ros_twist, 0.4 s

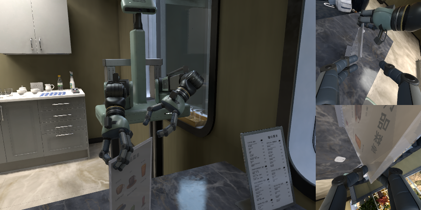R 827 -371 277, 67 -18 -72, 59 72 36, 0, tips 0 -8 144, 12 7 145, -12 8 146. L 701 -205 327, 14 -76 -63, -75 -50 44, 48, tips 0 33 145, 12 -32 146, -12 -32 146. Camera 1380 -482 557, -90 39 -20, 40 92 -1

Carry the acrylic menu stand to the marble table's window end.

right_twist: {linear: {x: 0.030, y: 0.036, z: 0.000}, angular: {x: 0.00, y: 0.01, z: 0.70}}
right_gripper: {position: 0.000}
right_thumb: {thumb_x: 0.000, thumb_y: 0.000, thumb_z: 0.000}
right_index: {index_x: 0.000, index_y: 0.000, index_z: 0.000}
right_middle: {middle_x: 0.000, middle_y: 0.000, middle_z: 0.000}
left_twist: {linear: {x: 0.000, y: 0.000, z: 0.000}, angular: {x: 0.00, y: 0.00, z: 0.00}}
left_gripper: {position: 0.049}
left_thumb: {thumb_x: 0.000, thumb_y: 0.000, thumb_z: 0.000}
left_index: {index_x: 0.000, index_y: 0.000, index_z: 0.000}
left_middle: {middle_x: 0.000, middle_y: 0.000, middle_z: 0.000}
